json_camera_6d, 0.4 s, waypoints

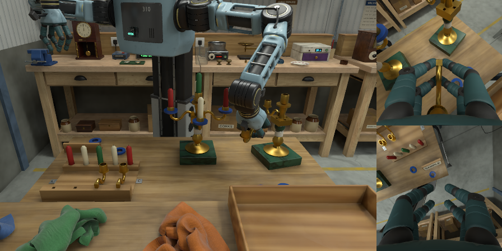R -488 -294 999, -1 91 42, -94 -15 31, 19, tips 18 -18 131, 19 18 131, -19 18 131, -19 -17 131. L 216 15 868, 32 44 84, 81 33 -48, 5, tips 19 11 130, 19 -11 131, -19 -3 128, -19 3 127. Base. Camera 574, 1 -91 -42
{"right": {"position": [-0.488, -0.294, 0.999], "rotation": [-0.343, 0.391, -0.854, -0.939, -0.148, 0.309], "gripper": 0.019, "thumb": [0.018, -0.018, 0.131], "index": [0.019, 0.018, 0.131], "middle": [-0.019, 0.018, 0.131], "ring": [-0.019, -0.017, 0.131]}, "left": {"position": [0.216, 0.015, 0.868], "rotation": [0.492, -0.834, 0.248, 0.810, 0.334, -0.483], "gripper": 0.005, "thumb": [0.019, 0.011, 0.130], "index": [0.019, -0.011, 0.131], "middle": [-0.019, -0.003, 0.128], "ring": [-0.019, 0.003, 0.127]}, "base": [0.000, 0.000, 0.000]}

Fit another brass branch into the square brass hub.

{"right": {"position": [-0.488, -0.294, 0.999], "rotation": [-0.343, 0.391, -0.854, -0.939, -0.148, 0.309], "gripper": 0.019, "thumb": [0.018, -0.018, 0.131], "index": [0.019, 0.018, 0.131], "middle": [-0.019, 0.018, 0.131], "ring": [-0.019, -0.017, 0.131]}, "left": {"position": [0.333, -0.021, 0.911], "rotation": [0.051, -0.932, 0.358, 0.989, 0.096, 0.110], "gripper": 0.000, "thumb": [0.018, -0.012, 0.117], "index": [0.019, 0.023, 0.107], "middle": [-0.019, 0.022, 0.109], "ring": [-0.019, -0.019, 0.112]}, "base": [0.000, 0.000, 0.000]}
